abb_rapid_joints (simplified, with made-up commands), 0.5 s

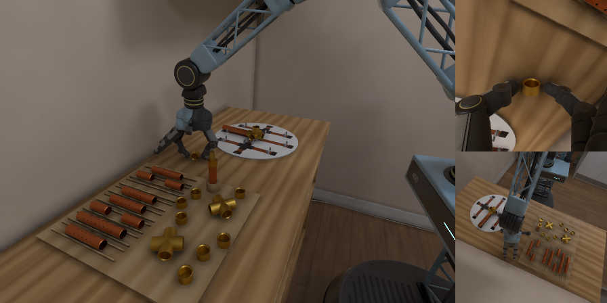R joints -3 41 -9 88 2 47 -15, 822 -71 26, 7 -9 -99, 98 17 5, 40, tips 0 -32 176, 30 124 157, 0 31 178, -30 125 157. Torso joints 327. Base. Camera 498 631 437, 25 -85 -47, -96 -29 1
MoveAbsJ [-2.5,41.1,-9.0,88.1,1.6,46.9,-14.9], v10, fine, tool0;
g_MoveTo 39.7;
Set_thumb [0.0,-32.2,175.7];
Set_index [30.3,124.3,157.5];
Set_middle [0.0,30.8,178.4];
Set_ring [-30.3,124.8,156.9];
Set_torso [326.9];
Set_base [0.0,0.0,0.0];

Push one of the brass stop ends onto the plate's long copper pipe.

MoveAbsJ [-5.4,41.5,-13.3,88.1,5.5,47.1,-17.7], v40, fine, tool0;
g_MoveTo 30.2;
Set_thumb [0.0,-28.0,175.7];
Set_index [30.3,124.6,157.2];
Set_middle [0.0,25.7,177.8];
Set_ring [-30.3,124.4,156.8];
Set_torso [325.9];
